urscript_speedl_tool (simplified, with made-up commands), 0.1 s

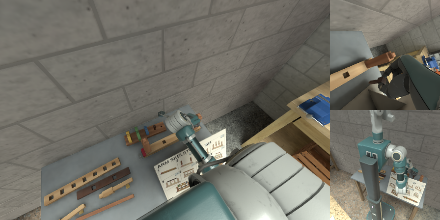R 133 659 324, 20 97 -14, 57 0 82, 2, tips 16 36 124, 17 61 125, 7 45 63, -10 43 56, -22 42 51. Base. Head -27 56. Camera 866, 0 83 56, 100 0 0

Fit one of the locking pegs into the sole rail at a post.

speedl(in_tool([-0.085, 0.108, -0.036, 0.12, 0.02, 0.69]), a=5)
rq_move(255)
set_thumb([0.000, 0.000, 0.000])
set_index([0.000, 0.000, 0.000])
set_middle([0.000, 0.000, 0.000])
set_ring([0.000, 0.000, 0.000])
set_little([0.000, 0.000, 0.000])
set_base([0.000, 0.000, 0.00])
set_head([0.00, 0.00])
